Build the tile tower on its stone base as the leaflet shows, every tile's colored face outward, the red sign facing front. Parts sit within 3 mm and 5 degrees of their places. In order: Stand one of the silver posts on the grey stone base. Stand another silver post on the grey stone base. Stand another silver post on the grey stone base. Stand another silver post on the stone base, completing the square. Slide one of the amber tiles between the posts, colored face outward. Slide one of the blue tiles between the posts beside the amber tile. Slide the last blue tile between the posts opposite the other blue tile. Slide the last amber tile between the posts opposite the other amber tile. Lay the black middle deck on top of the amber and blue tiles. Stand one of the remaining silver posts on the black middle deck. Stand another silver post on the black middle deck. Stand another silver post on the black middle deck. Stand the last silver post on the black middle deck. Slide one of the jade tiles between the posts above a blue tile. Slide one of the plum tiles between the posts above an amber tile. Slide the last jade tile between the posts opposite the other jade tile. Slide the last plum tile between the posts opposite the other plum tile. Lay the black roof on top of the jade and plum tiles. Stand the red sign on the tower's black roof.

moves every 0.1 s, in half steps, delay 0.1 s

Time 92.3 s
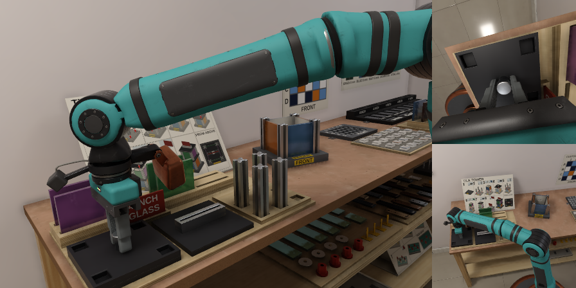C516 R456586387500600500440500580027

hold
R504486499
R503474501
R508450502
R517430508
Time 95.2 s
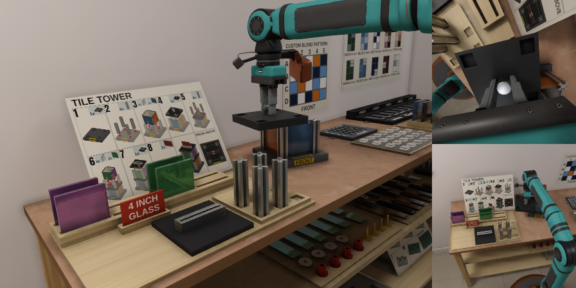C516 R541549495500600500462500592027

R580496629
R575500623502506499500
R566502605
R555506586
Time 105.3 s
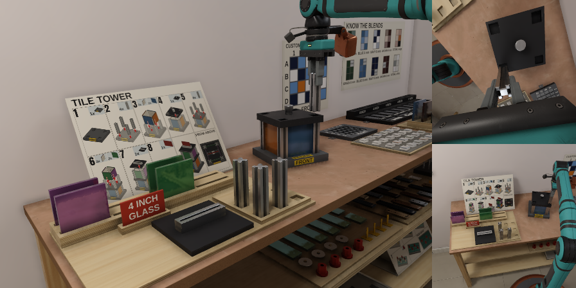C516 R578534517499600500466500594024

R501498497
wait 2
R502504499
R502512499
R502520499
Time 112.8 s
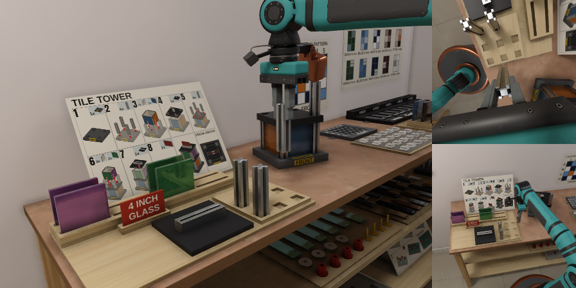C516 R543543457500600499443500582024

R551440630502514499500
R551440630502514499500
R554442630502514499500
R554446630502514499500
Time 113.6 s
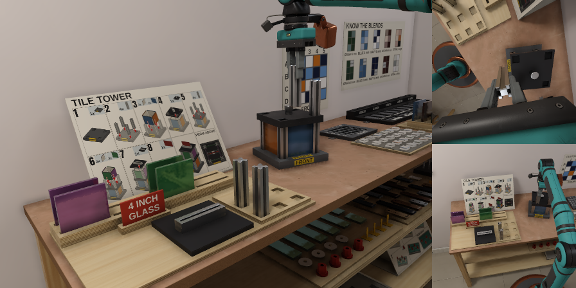C516 R559526501500600500456500590024

R535488645500512500500
R531498643501510502500
R526512635503508501500
R523524620502506499500
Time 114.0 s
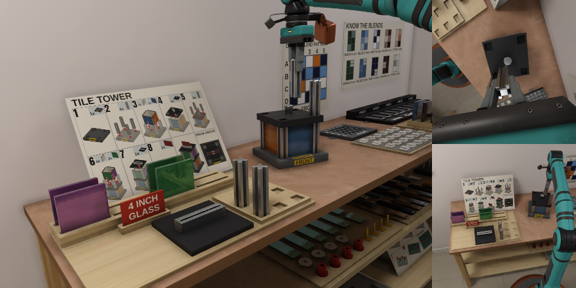C516 R565524526499600499463500593024

R516538593502504499500
R510544565502504499500
R505540535
R503530515
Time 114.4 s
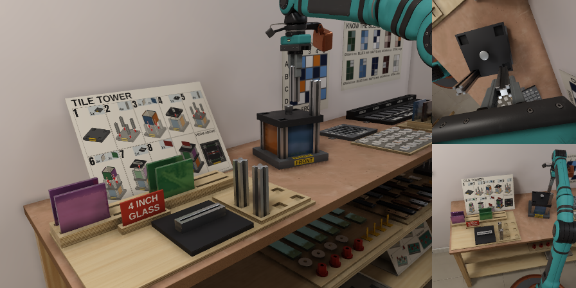C516 R568532543500600500466500594024

R501518504
hold
hold
R501498497
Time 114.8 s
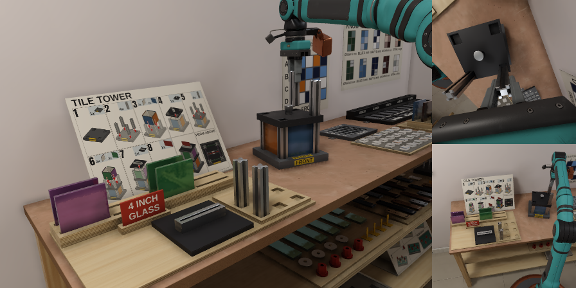C516 R568534544500600500466500594024

R501498497
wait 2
R501504497
R501512497
R501520497
R502522499
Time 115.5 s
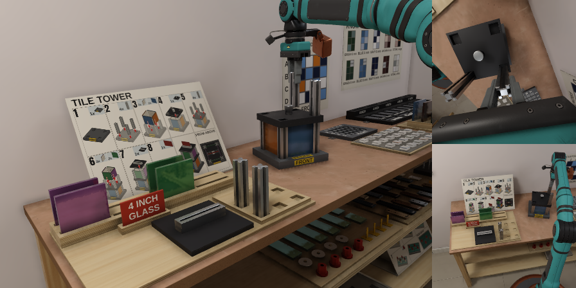C516 R568536544500600500466500594024

R500520500
R500516500
R499508498
hold
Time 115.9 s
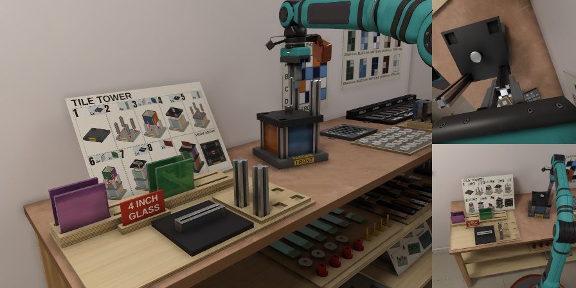C516 R568540544500600500466500594024

hold
R501502497500500500514
hold
hold
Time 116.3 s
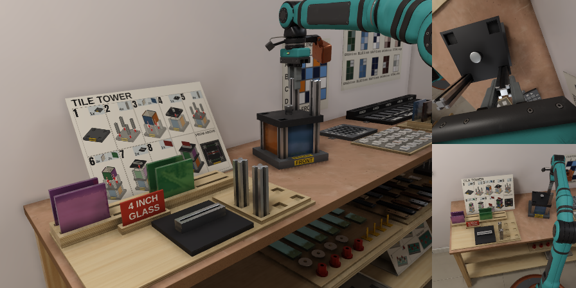C516 R568540544500600500466500594025

hold
R502494499
R502486499
R502472499
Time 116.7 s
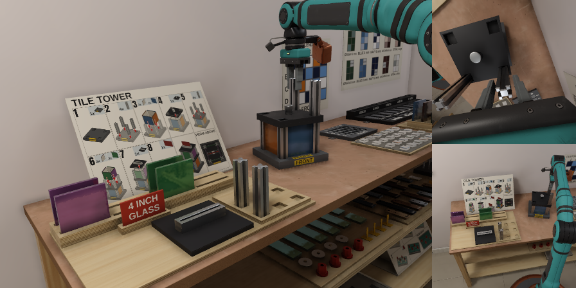C516 R568540544500600500466500594038

R501448497
R499424496
R495414489500498500500
R489418476
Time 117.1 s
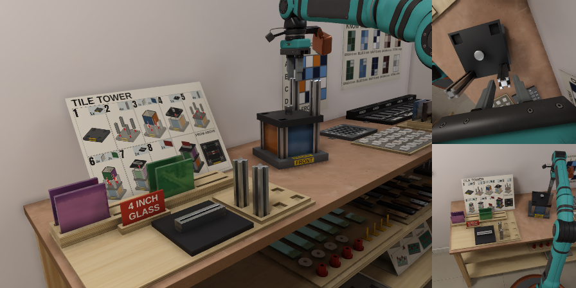C516 R568529544500600500466500594038

R478436457
R468456435500496500500
R454480406500494500500
R442502385500492500500
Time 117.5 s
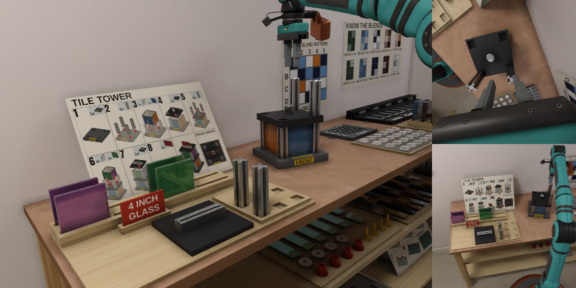C516 R564521536500600500464500593038

R433520369498492501500
R431534365498490501500
R432544363498488501500
R432548363500486500500
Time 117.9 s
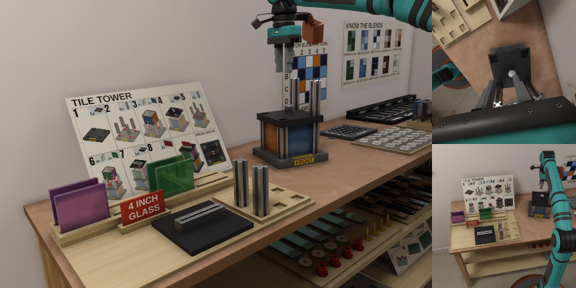C516 R552525514500600500459500591038

R432548360500486500500
R433548362501486502500
R433548362498486501500
R433550362498486501500
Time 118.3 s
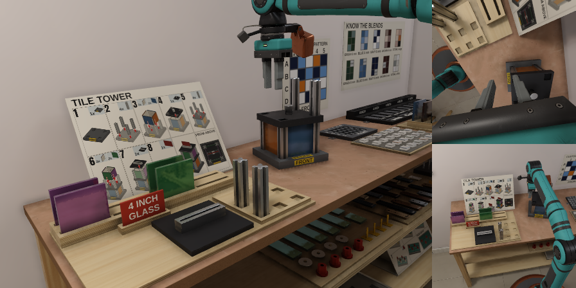C516 R539535487500600501451500587038

R433550362498486501500
R435548360499486503500
R437548359499488503500
R440548360498488501500
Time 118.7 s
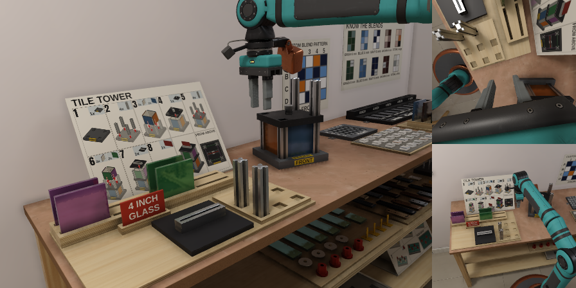C516 R529543466500600501444500583038

R439550363498490501500
R442550368498492501500
R452546385498494501500
R461542406
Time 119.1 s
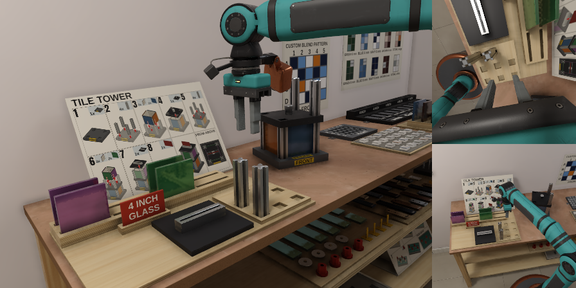C516 R517553440500600501439500580038

R473536439
R484530462
hold
R500506493
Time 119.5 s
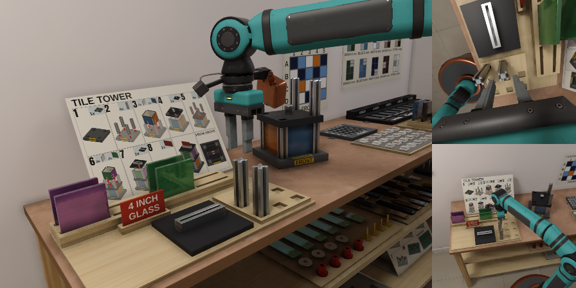C516 R513558432500600500439500579038

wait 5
R503496501
hold
hold
R504498499
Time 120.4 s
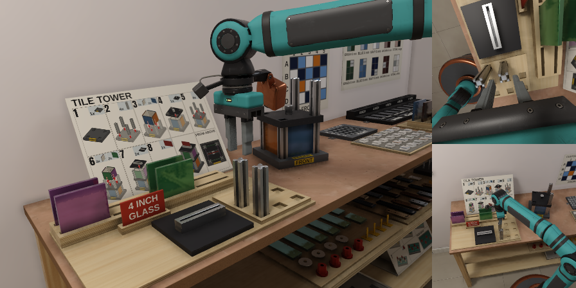C516 R513559431500600500439500579038

hold
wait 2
R502510499
R502524499
R502546499
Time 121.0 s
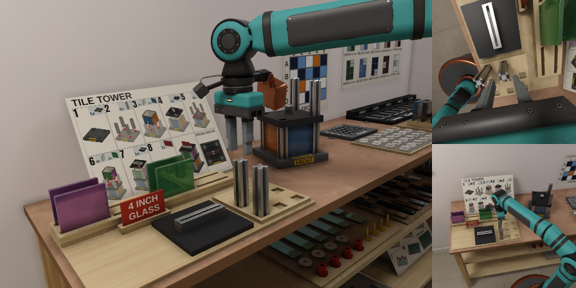C516 R513559431500600500439500579038

R502560499
R502558499
R504546499
R504524499
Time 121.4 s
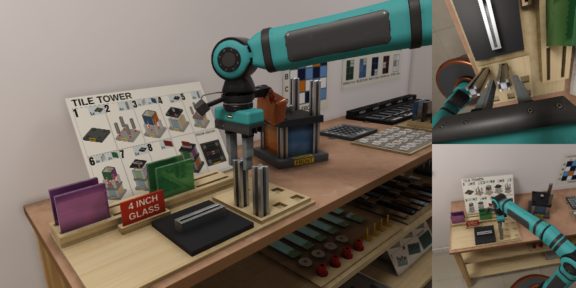C516 R513568431500600500439500579038

hold
hold
hold
R502498499500498500462
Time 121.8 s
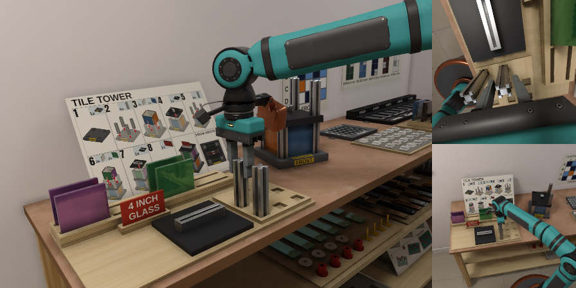C516 R513572431500600500439500579038

hold
hold
hold
R503492498
R503482498
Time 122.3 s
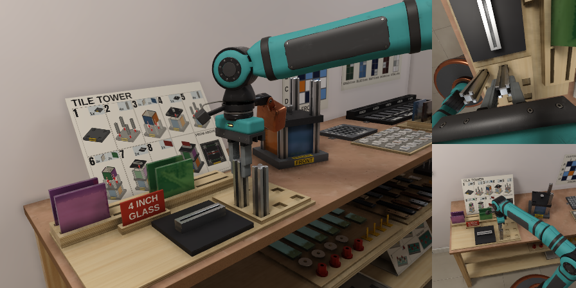C516 R513572431500600500438500579024

R504462502
R504440507501502502500
R513420523501504502500
R526408545500506500500
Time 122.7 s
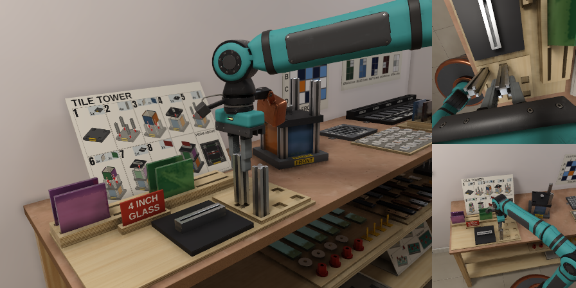C516 R514565432500600500439500579024

R540402577500508500500
R551406601500512500500
R558412618500516500500
R562422625502518499500
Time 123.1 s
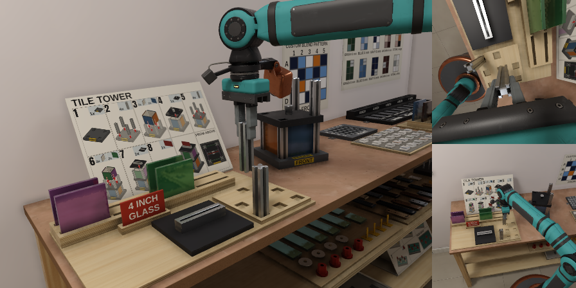C516 R520549446499600500443500582024

R565432632502518499500
R569444635502520499500
R572454639502520499500
R573462641502520499500
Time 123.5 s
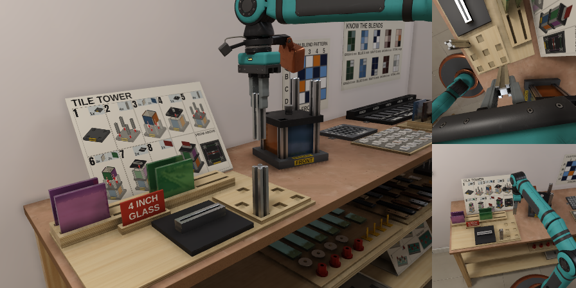C516 R530539465499600500451500587024

R575470640502516499500
R574476636502514499500
R568484623502512499500
R559492605502510499500
